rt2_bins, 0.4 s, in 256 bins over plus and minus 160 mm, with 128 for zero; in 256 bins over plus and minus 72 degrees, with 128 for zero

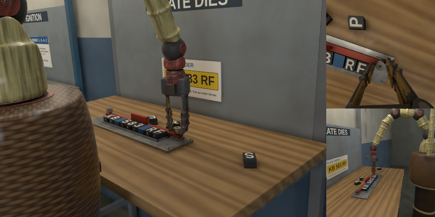R 535 280 61, 0 0 -100, 68 -73 0, 39. Base. Camera 102 -738 440, 34 90 -27, 93 -37 -6

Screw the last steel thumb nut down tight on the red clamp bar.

0 128 128 128 128 128 138 179 128 128 128
